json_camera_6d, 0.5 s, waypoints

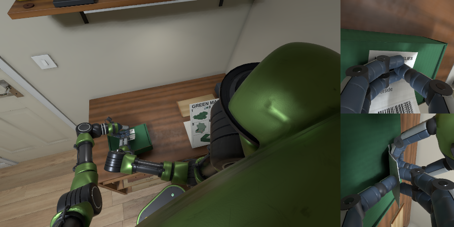R -239 151 842, -14 -46 88, -21 -85 -48, 0, tips 0 -9 144, 12 8 145, -12 7 144. L -256 116 906, 45 28 85, 79 -57 -23, 0, tips 0 4 144, 12 0 143, -12 1 144. Base. Head -41 57. Camera 1710, 0 -54 -84
{"right": {"position": [-0.239, 0.151, 0.842], "rotation": [-0.967, 0.254, -0.024, -0.212, -0.852, -0.480], "gripper": 0.000, "thumb": [0.000, -0.009, 0.144], "index": [0.012, 0.008, 0.145], "middle": [-0.012, 0.007, 0.144]}, "left": {"position": [-0.256, 0.116, 0.906], "rotation": [-0.415, -0.772, 0.481, 0.789, -0.569, -0.233], "gripper": 0.000, "thumb": [0.000, 0.004, 0.144], "index": [0.012, 0.000, 0.143], "middle": [-0.012, 0.001, 0.144]}, "base": [0.000, 0.000, 0.000], "head": [-0.721, 1.001]}

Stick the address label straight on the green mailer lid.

{"right": {"position": [-0.239, 0.149, 0.830], "rotation": [-0.967, 0.253, -0.024, -0.211, -0.852, -0.480], "gripper": 0.027, "thumb": [0.000, -0.025, 0.145], "index": [0.012, 0.018, 0.146], "middle": [-0.012, 0.018, 0.146]}, "left": {"position": [-0.255, 0.123, 0.912], "rotation": [-0.417, -0.765, 0.490, 0.789, -0.572, -0.222], "gripper": 0.000, "thumb": [0.000, -0.001, 0.143], "index": [0.012, -0.004, 0.145], "middle": [-0.012, 0.001, 0.145]}, "base": [0.000, 0.000, 0.000], "head": [-0.720, 1.001]}
